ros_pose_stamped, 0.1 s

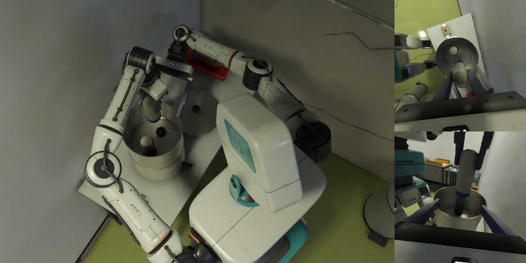R 510 -57 300, -44 83 -34, 89 47 0, 128. L 492 -18 415, 0 0 -100, 99 12 0, 45. Base. Camera -65 289 1696, 28 -25 -93, -68 -73 -1
right_pose: {position: {x: 0.5096, y: -0.0575, z: 0.2997}, orientation: {x: -0.423, y: -0.699, z: -0.297, w: 0.493}}
right_gripper: {position: 0.1279}
left_pose: {position: {x: 0.4921, y: -0.0178, z: 0.4146}, orientation: {x: -0.664, y: -0.748, z: -0.001, w: 0.002}}
left_gripper: {position: 0.0446}
base: {forward: 0.0000, left: 0.0000, turn_left: 0.000}

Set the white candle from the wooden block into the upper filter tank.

right_pose: {position: {x: 0.5095, y: -0.0572, z: 0.2831}, orientation: {x: -0.429, y: -0.708, z: -0.290, w: 0.479}}
right_gripper: {position: 0.1280}
left_pose: {position: {x: 0.4945, y: -0.0196, z: 0.4076}, orientation: {x: -0.660, y: -0.751, z: -0.001, w: 0.002}}
left_gripper: {position: 0.0347}
base: {forward: -0.0001, left: 0.0000, turn_left: 0.000}
